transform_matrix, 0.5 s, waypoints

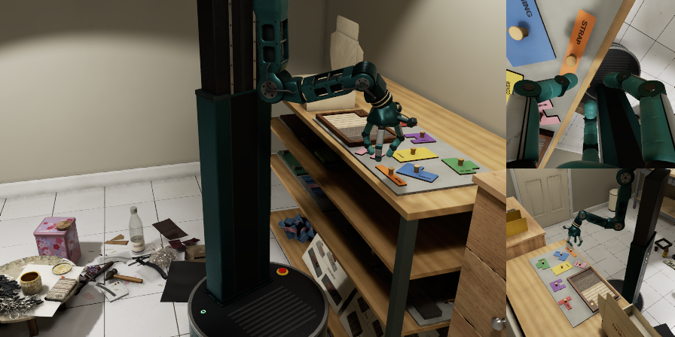R 346 182 85, 0 -1 -100, -47 -88 1, 40, tips 0 -28 152, 25 14 152, -25 14 152. Base. Camera 1185 -945 675, -71 56 -42, 62 79 -1
matrix: 0.881 -0.473 -0.001 0.346 -0.473 -0.881 -0.007 0.182 0.003 0.006 -1.000 0.085; gripper: 0.040; thumb: 0.000 -0.028 0.152; index: 0.025 0.014 0.152; middle: -0.025 0.014 0.152
base: 0.000 0.000 0.000

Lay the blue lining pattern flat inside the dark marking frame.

matrix: 0.841 -0.540 0.000 0.398 -0.540 -0.841 0.005 0.288 -0.002 -0.004 -1.000 0.070
